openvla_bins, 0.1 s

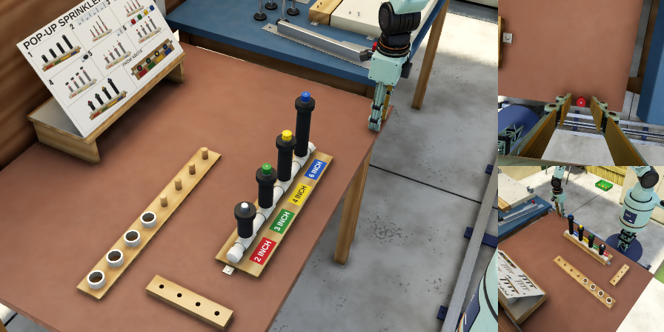R 393 -148 1721, -1 72 69, 47 -61 64, 50. Camera 1109, 0 -72 -69

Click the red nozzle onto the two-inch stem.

128 128 128 128 128 128 17
